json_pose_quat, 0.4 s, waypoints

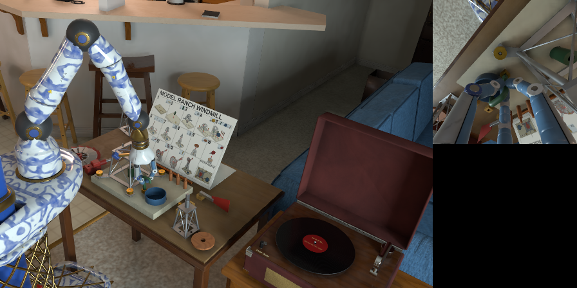R 265 -278 95, 4 -4 -100, 100 5 4, 4, tips 0 -9 146, 9 5 146, -10 6 146. Base. Camera -813 -949 1009, 81 30 -51, 39 -92 8
{"arm": {"position": [0.265, -0.278, 0.095], "rotation": [0.030, 0.688, 0.725, -0.001], "gripper": 0.004, "thumb": [0.000, -0.009, 0.146], "index": [0.009, 0.005, 0.146], "middle": [-0.010, 0.006, 0.146]}, "base": [0.000, 0.000, 0.000]}

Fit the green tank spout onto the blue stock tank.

{"arm": {"position": [0.265, -0.277, 0.093], "rotation": [0.030, 0.689, 0.724, 0.002], "gripper": 0.006, "thumb": [0.000, 0.006, 0.138], "index": [-0.012, -0.007, 0.132], "middle": [0.011, -0.006, 0.132]}}
